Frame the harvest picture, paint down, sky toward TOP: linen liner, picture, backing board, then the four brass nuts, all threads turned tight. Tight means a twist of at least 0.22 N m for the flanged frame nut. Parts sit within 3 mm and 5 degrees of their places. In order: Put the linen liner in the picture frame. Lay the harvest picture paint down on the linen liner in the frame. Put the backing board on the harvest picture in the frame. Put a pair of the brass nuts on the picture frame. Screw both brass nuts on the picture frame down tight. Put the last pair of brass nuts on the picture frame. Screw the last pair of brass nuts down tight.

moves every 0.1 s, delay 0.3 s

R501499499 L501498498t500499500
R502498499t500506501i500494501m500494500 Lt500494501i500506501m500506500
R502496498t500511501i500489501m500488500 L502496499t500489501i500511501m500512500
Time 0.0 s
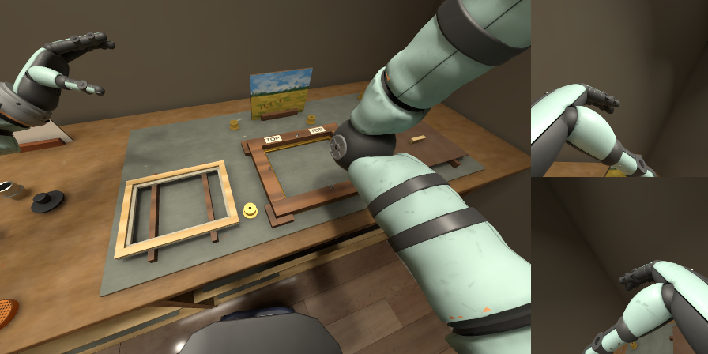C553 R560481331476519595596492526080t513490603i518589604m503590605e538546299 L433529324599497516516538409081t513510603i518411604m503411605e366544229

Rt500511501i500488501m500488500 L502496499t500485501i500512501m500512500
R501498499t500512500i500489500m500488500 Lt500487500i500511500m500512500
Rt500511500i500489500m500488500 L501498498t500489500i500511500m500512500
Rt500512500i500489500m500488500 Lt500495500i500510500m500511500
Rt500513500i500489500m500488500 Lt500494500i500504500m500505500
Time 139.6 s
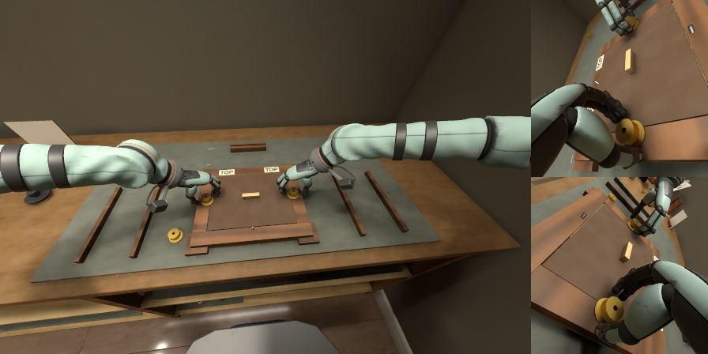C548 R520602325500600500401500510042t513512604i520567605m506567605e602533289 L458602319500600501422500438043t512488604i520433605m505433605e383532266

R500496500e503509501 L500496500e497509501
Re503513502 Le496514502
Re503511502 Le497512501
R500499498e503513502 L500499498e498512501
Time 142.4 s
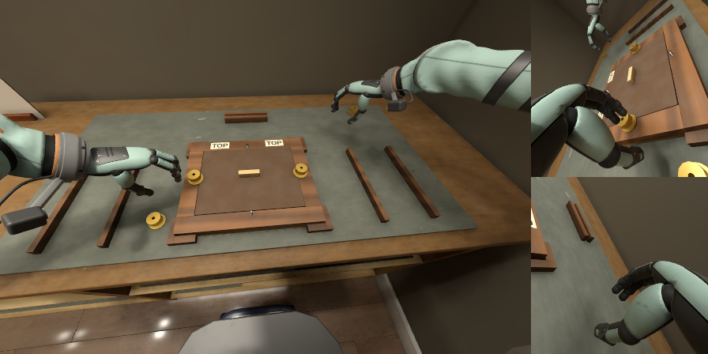C554 R558572361488598513444483581042t513512604i520567605m506567605e611522273 L448572293513599511421517441043t512488604i520433605m505433605e370521227

R532505542498523498500 L489505485498501503500
R526504534498519498500 L491504487498501503500
R518503524499514498500 L494503491498500502500
R510501514500509498500 L497501494
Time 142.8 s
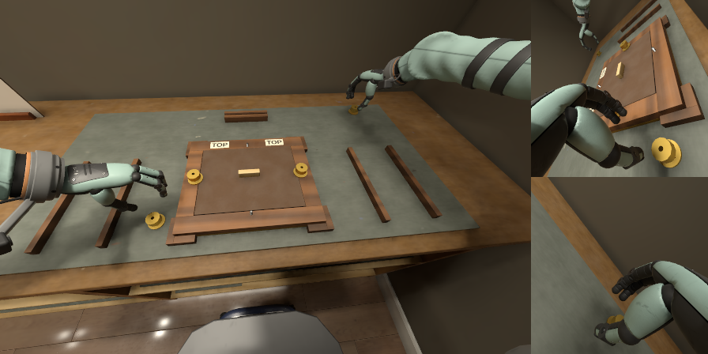C554 R573574380495599511476488596042t513512604i520567605m506567605e601522283 L443574286510599508420513441043t512488604i520433605m505433605e369522218

hold
hold
hold
hold
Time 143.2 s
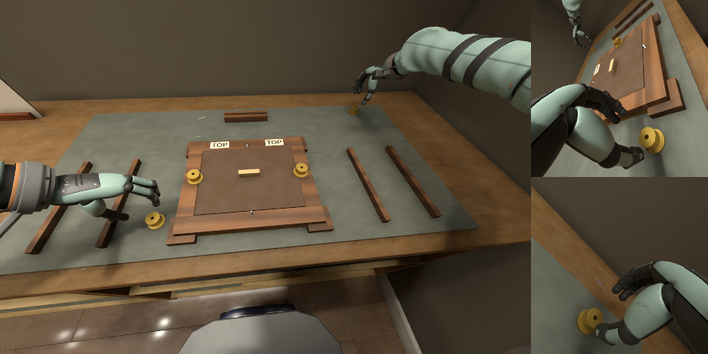C554 R578575387499600510490490599042t513512604i520567605m506567605e595525288 L441575283508599506420510441043t512488604i520433605m505433605e369522215

R500499499
R500501499 L501501499499500501500
R500508499498500500500 L503508499497500504500
R500516500496500500500 L505515499496501507500
R501520500495500500500 L505520499496501506500
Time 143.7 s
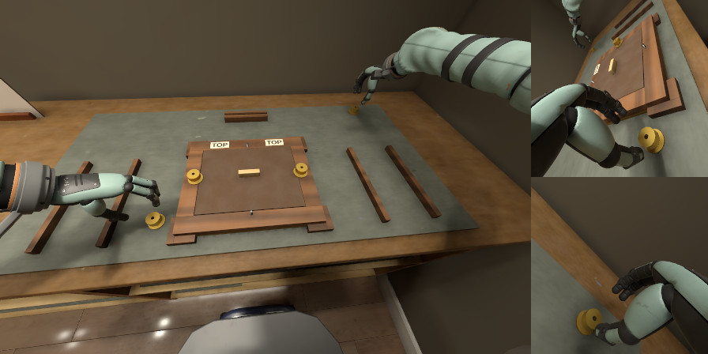C554 R578575388499599510490490599042t513512604i520567605m506567605e595525288 L441576283508599506420510441043t512488604i520433605m505433605e368522216

R501521500494499499500 L503521499498500503500
R500514499496500499500 L501514499
R499507498498500500500 L500507498500500501500
L500502498
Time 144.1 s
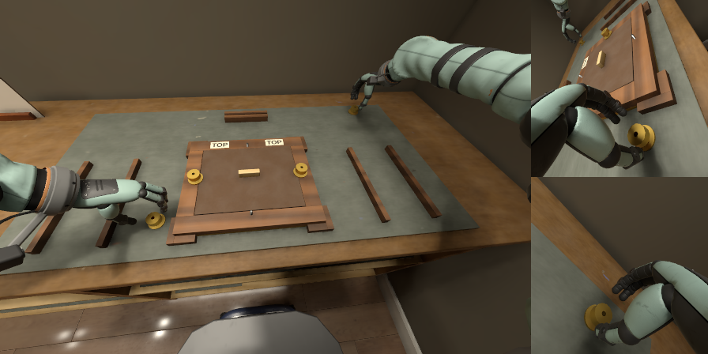C554 R578583388499600503490496599042t513512604i520567605m506567605e591531291 L442583283500600500419501442043t512488604i520433605m505433605e369523224

hold
hold
hold
Rt500501500
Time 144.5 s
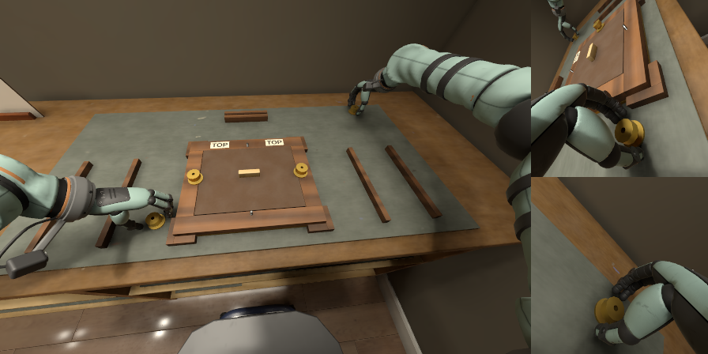C554 R578587388499600500489500599042t513512604i520567605m506567605e590532292 L443587283499600500419500441043t512488604i520433605m505433605e369523225

Rt500505500i500495500m500495500 Lt501495500i500505500m500505500
hold
Rt500505500i500495500m500495500 Li500505500m500505500
Rt500504500i500495500m500495500 Lt500496500i500505500m500505500
Rt500504500i500496500m500495500 Lt500496500i500505500m500505500
Ri500496500m500495500 Li500505500m500505500
